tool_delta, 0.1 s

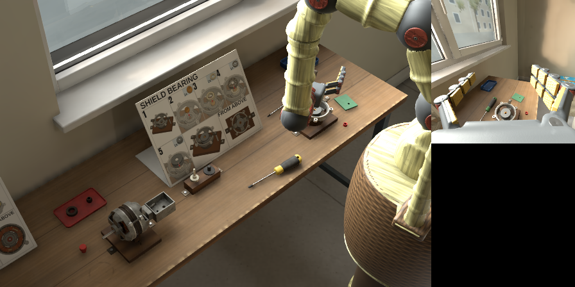R 326 1168 1497, 37 8 92, 92 6 -38, 125. Base. Camera 1493, 0 71 70, 100 0 0

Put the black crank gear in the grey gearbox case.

R495490489500493511463
